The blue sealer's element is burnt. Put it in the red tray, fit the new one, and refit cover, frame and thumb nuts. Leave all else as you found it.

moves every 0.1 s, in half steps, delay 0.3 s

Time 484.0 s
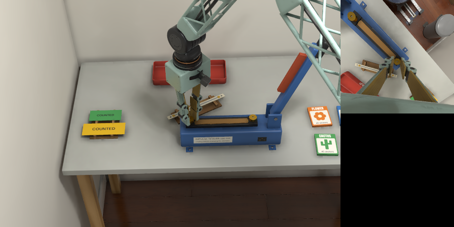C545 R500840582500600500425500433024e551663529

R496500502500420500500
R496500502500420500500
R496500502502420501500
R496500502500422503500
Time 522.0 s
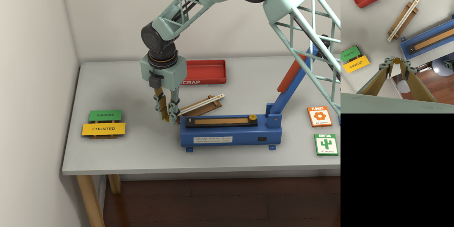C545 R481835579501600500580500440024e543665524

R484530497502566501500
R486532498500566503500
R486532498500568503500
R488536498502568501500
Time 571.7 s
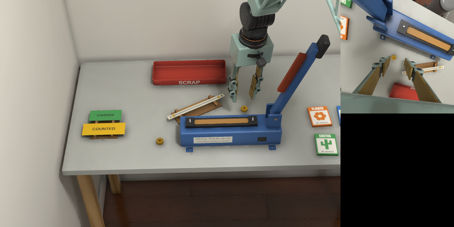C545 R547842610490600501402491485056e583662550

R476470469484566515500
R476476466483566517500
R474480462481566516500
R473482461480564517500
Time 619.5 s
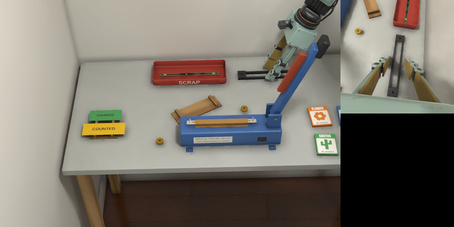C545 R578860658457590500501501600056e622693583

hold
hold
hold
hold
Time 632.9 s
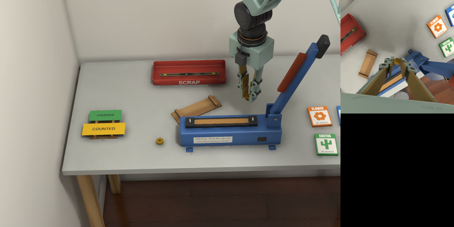C545 R551834600501600501576500435025e581652540

R505500457497434497500
R505504454496438499500
R504510456496444499500
R503514469497458500500
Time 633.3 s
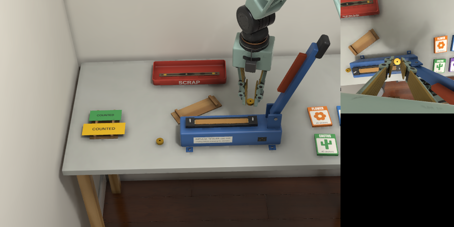C545 R551832592501600501598499481025e582648535

R503516481498474499500
R502510491
R500504497499498502500
hold
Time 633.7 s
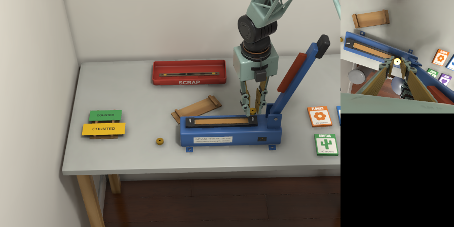C545 R552834583501600501597499523025e581647532

hold
hold
hold
hold
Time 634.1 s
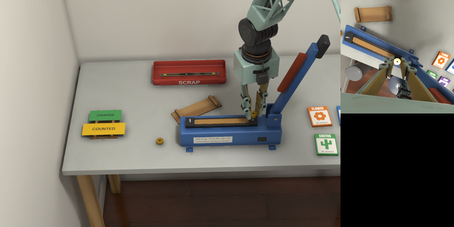C545 R552835582501600500596499528025e580647533

R502500501502500501500
hold
hold
R500504500
R500510500
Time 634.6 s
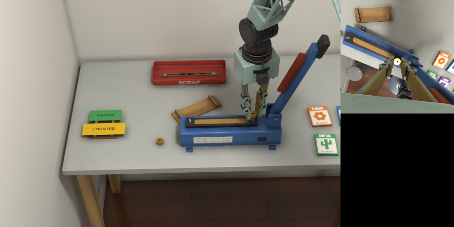C545 R552835582501600500596499528025e581647533

R500512500
R500512500
R500510500
R499510502
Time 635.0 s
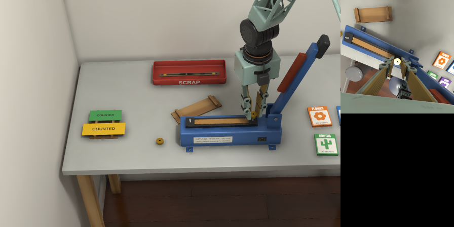C545 R553836582500600500596500528025e580648533

R500506500
hold
R500500500
hold
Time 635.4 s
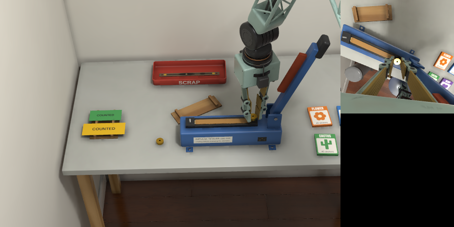C545 R552839582500600500596500528025e580649535

hold
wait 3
R500500500500532500500
R500500500501564498500
R498500499500574497500
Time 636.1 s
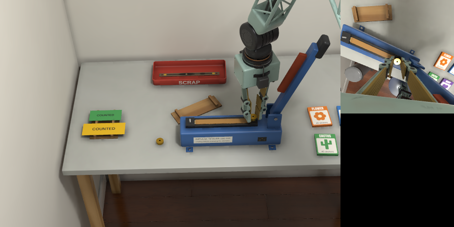C545 R552839582500600501596500528025e580649535

R498500499498576499500
R498500499500578500500
R500500500503578500500
R498500499503578500500
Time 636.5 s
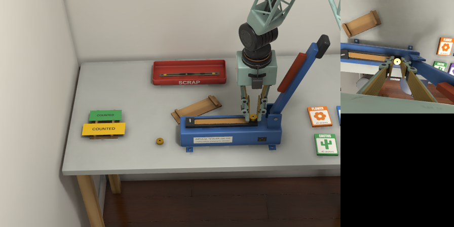C545 R552839582501600501599499490025e579650535

R498500499499580502500
R498500499500580503500
R498500499502580501500
R497500500503578500500
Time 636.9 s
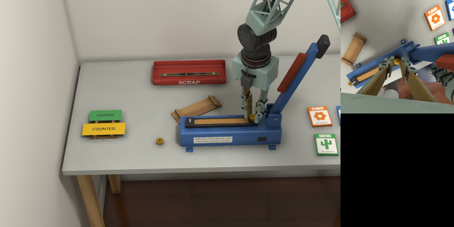C545 R553839582502600501576499435025e578650535

R497500500500578500500
R497500500502580501500
R497500500502580501500
R499500502502578501500
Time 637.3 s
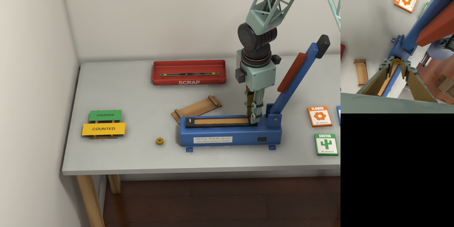C545 R553839582502600500524500403025e579650535

R499500502502578501500
R497500500503580500500
R499500502503580500500
R499500502503578500500
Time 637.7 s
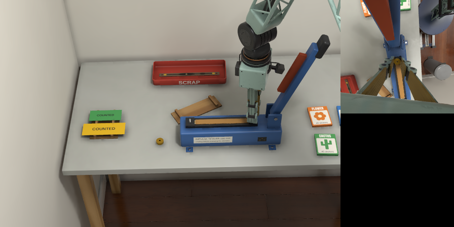C545 R553839582502600499464500407025e579650535

R499500502503578500500
R499500502503580500500
R499500502503580500500
R499500502503578500500
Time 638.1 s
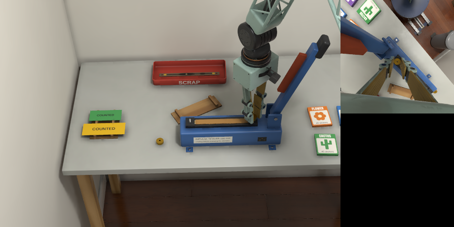C545 R553839581502600500417501444025e579650535

R499500502503578500500
R499500502502578501500
R499500502502580501500
R499500502502580501500
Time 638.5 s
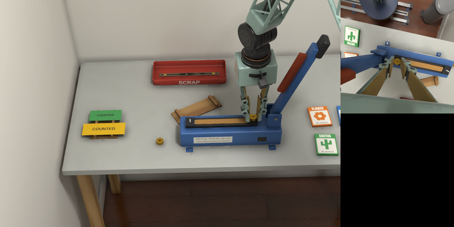C545 R552839581502600500400502502025e579650535

R499500502503578500500
R499500502502578501500
R499500502502580501500
R502500501502580501500
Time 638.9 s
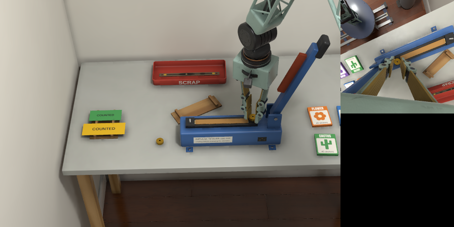C545 R552839581502600500420501559025e579650535

R500500500503580500500
R500500500503580500500
R500500500503578500500
R500500500503578500500
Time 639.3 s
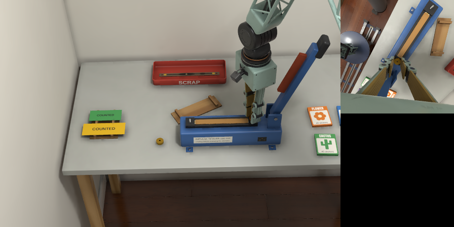C545 R552839582501600499468501595025e579650535

R500500500504580501500
R500500500504578501500
R500500500500574500510
R500500500498546499508
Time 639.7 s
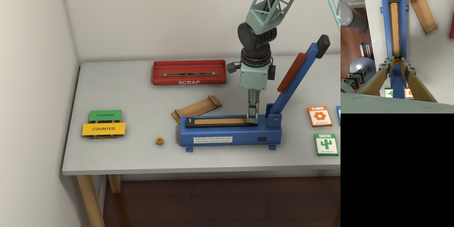C545 R552839582502600500528500596025e579650535

hold
hold
R499500502500494500500
R500500500500466500500
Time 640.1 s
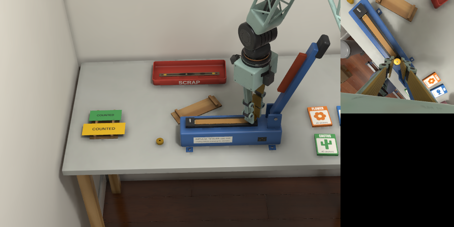C545 R552839582502600500571499570025e579650535

R500500500500436500500
R500500500497422500500
R500500500497420500500
R502500501500420500500
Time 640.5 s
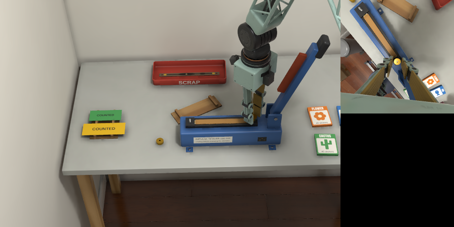C545 R552839582502600500563499577033e579650535

R500500500500420500500
R500500500498422499500
R500500500498422499500
R500500500499420502500
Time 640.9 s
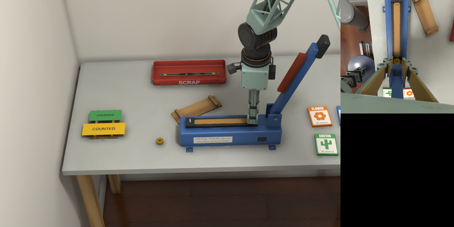C545 R552839582501600500508500600033e579650535

R500500500499420502500
R500500500498422499500
R500500500498422499500
R500500500500420500500
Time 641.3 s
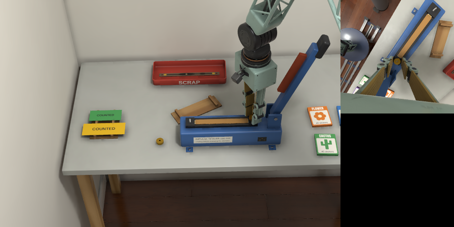C545 R552839582501600500449500586033e579650535

R500500500499420502500
R500498500498422499500
R502500501498422499500
R500500500498420499500
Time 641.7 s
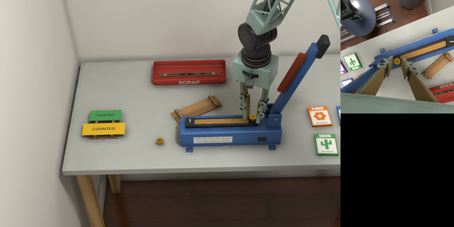C545 R552839582501600500409501541033e579650535

R500500500500420500500
R498500499499422502500
R500500500497422500500
R500500503498422499500
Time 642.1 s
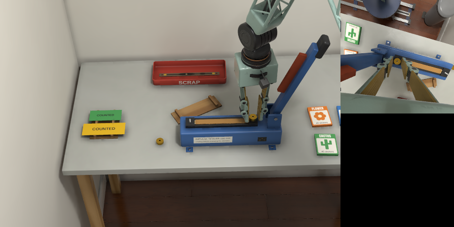C545 R553839582502600500402502481033e579650535

R500500500500420500500
R501500498500420500500
R500500500500422500500
R499500502498422499500
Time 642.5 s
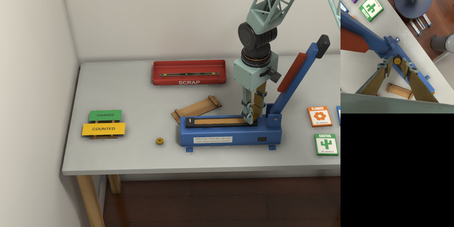C545 R552839582502600500430501428033e579650535

R500500500498420499500
R500500500497420500500
R500500500497422500500
R500500500500422500500
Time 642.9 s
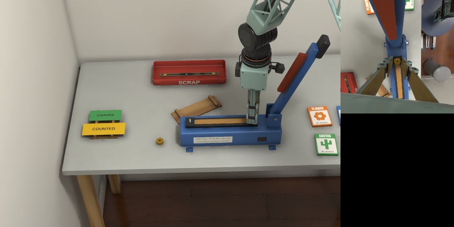C545 R552839582502600500484501401033e579650535

R501500498500420500500
R500500500500420500500
R499500502497422500500
R500500500497422500500
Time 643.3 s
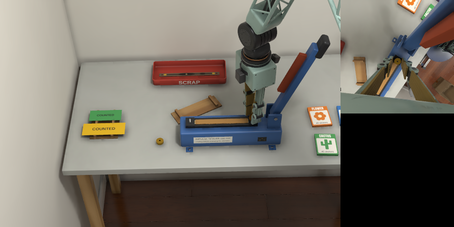C545 R552839582502600500544499410033e579650535

R500500500500422500500
R501500498500420500500
R500500500500420500500
R500500500498422499500
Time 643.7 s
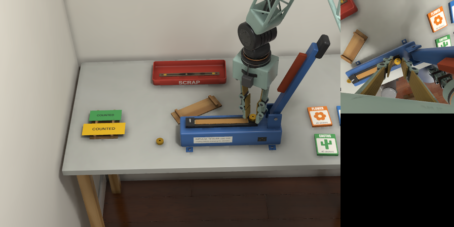C545 R552839582501600500588499452033e579650535

R500500500498432499489
R500500500499462502500
R500500500499488502500
hold
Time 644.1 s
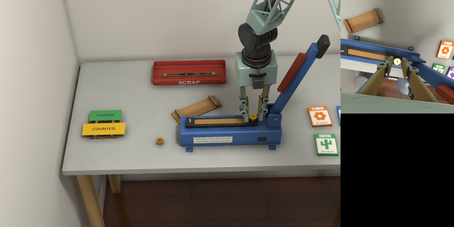C545 R552839582502600500599498511033e579650535

hold
R500500500500502500496
hold
hold
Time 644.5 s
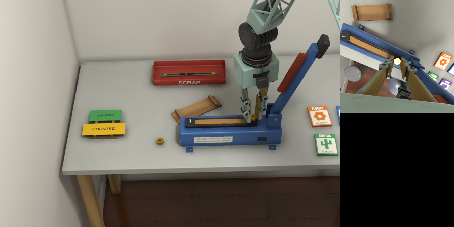C545 R552839582501600500596499529025e579650535

R500500500501534498500
R500500500501568498500
R500500500502580501500
R500500500502580501500
R500500500501578498500
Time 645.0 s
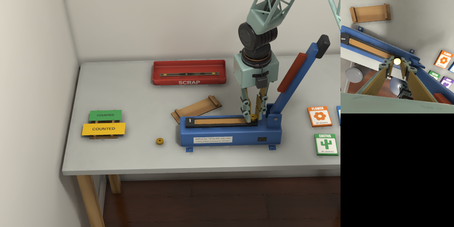C545 R552839582502600500598498518025e579650535

R500500500501578498500
R500500500502580501500
R500500500502580501500
R499500502502580501500
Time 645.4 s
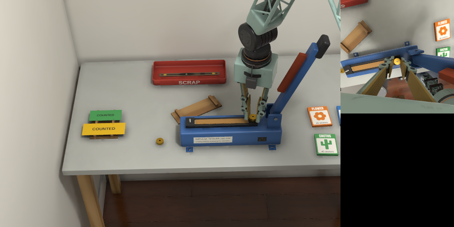C545 R552839582502600500591498458025e579650535

R499500502502578501500
R499500502502578501500
R499500502503580500500
R499500502503580500500
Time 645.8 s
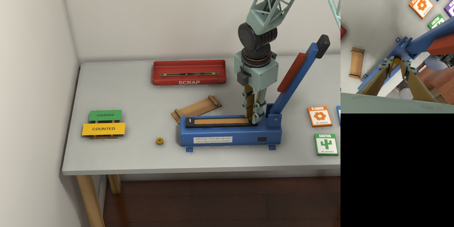C545 R553839582502600500550499413025e579650535

R499500502502578501500
R499500502502578501500
R499500502502580501500
R499500502503580500500
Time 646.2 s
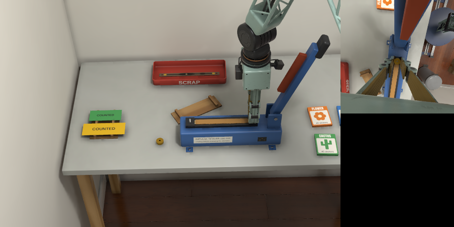C545 R552839582502600500491501400025e578650535

R499500502502580501500
R499500502502580501500
R499500502503580500500
R499500502503578500500
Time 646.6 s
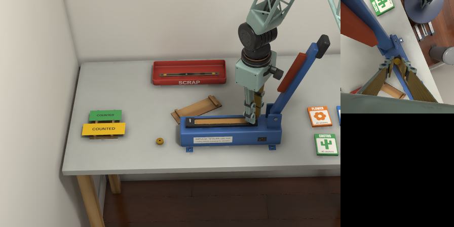C545 R553839582501600500435501424025e579650535

R499500502500578500500
R499500502502580501500
R499500502503580500500
R500500500503578500500
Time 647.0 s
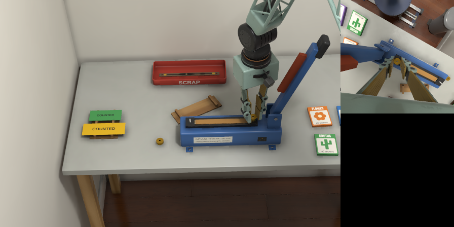C545 R552839581502600500403502475025e579650535

R499500502502578501500
R499500502502580501500
R500500500502580501500
R500500500502578501500
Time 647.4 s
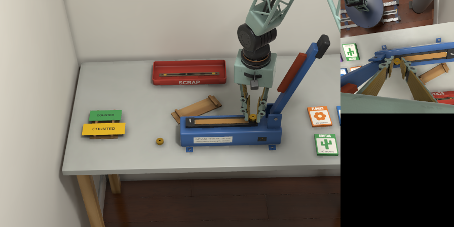C545 R552839582502600501406502535025e578650535

R500500500502578501500
R500500500503578500500
R500500500503578500500
R499500502502580501500
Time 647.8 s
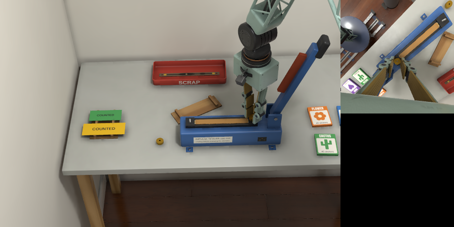C545 R552839582501600499444501583025e579650535

R499500502502580501500
R500500500502580501500
R500500500502580501500
R500500500503580500500
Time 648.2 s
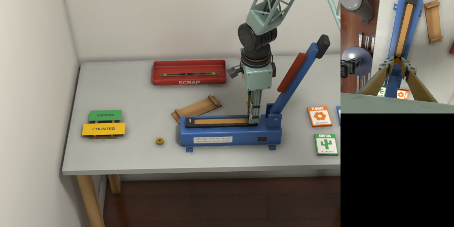C545 R552839582501600500501500600025e579650535

R499500502501568498510
R499500502500538500508
hold
hold
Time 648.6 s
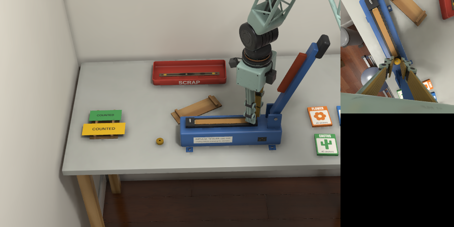C545 R552839582501600500559499581025e579650535

R501500498500488500500
R501500498500458500500
R500500500500432500500
R499500502498422499500
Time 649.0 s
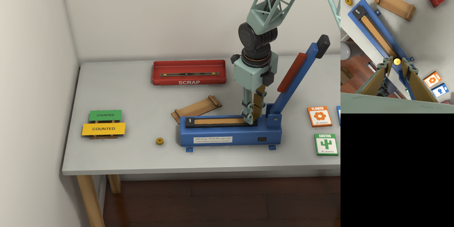C545 R552839582501600500572499569033e579650535

R500500500498420499500
R500500500498420499500
R500500500500420500500
R500500500499420502500
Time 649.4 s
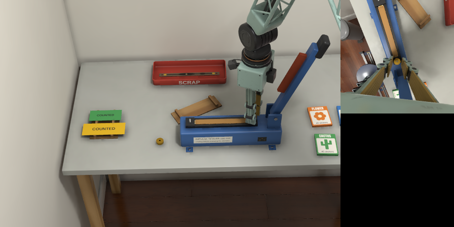C545 R552839582501600500535499594033e579650535

R500500500497422500500
R500500500498422499500
R500500500500422500500
R500500500500420500500
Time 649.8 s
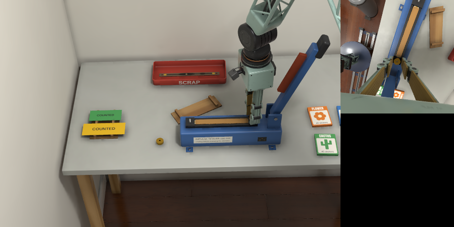C545 R552839582501600500474500597033e579650535

R500500500498420499500
R500500500498422499500
R500500500499422502500
R500500500499420502500
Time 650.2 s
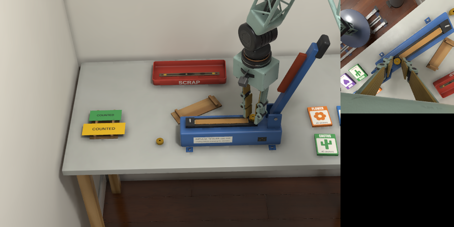C545 R552839582501600501424501564033e579650535

R500500500498420499500
R500500500498422499500
R500500500498422499500
R500500500500420500500
